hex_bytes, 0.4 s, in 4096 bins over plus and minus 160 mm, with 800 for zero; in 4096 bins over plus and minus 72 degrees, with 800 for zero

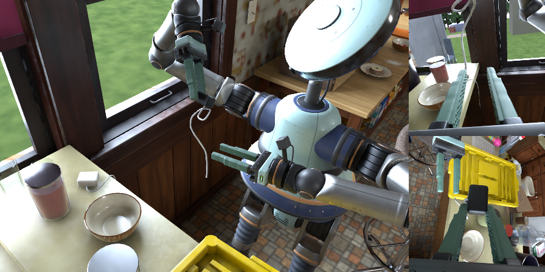R -3 426 702, 16 66 -73, -53 -57 -63, 29. L 57 559 654, -86 6 51, 52 5 85, 32. Camera 792, 2 61 79, 100 -3 0

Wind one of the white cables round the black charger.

800800800800800800FFF829724A127C67A67C3A2D
